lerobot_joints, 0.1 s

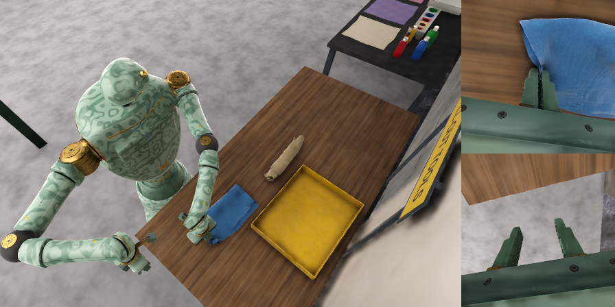R joints 108 68 -99 114 -122 105 -79, 452 -338 131, 0 1 -100, 100 1 0, 48. L joints 90 -19 -98 41 116 -97 86, 531 -111 20, -1 3 -100, 7 100 3, 3. Torso joints 264. Base. Camera 850 -242 1106, -39 39 -83, 76 65 -5
{"right_j1.pos": 107.7, "right_j2.pos": 68.4, "right_j3.pos": -98.7, "right_j4.pos": 113.9, "right_j5.pos": -121.5, "right_j6.pos": 104.9, "right_j7.pos": -78.7, "right_grip.pos": 44, "left_j1.pos": 90.0, "left_j2.pos": -18.6, "left_j3.pos": -98.3, "left_j4.pos": 40.9, "left_j5.pos": 116.0, "left_j6.pos": -97.1, "left_j7.pos": 86.1, "left_grip.pos": 3, "t1.pos": 263.7, "forward.pos": 0.0, "left.pos": 0.0, "turn_left.pos": 0.0}

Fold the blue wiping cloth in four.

{"right_j1.pos": 107.8, "right_j2.pos": 68.5, "right_j3.pos": -98.7, "right_j4.pos": 113.9, "right_j5.pos": -121.5, "right_j6.pos": 105.0, "right_j7.pos": -78.7, "right_grip.pos": 44, "left_j1.pos": 95.0, "left_j2.pos": -11.4, "left_j3.pos": -97.4, "left_j4.pos": 53.0, "left_j5.pos": 120.1, "left_j6.pos": -100.4, "left_j7.pos": 91.8, "left_grip.pos": 0, "t1.pos": 263.4, "forward.pos": 0.1, "left.pos": 0.0, "turn_left.pos": 0.0}
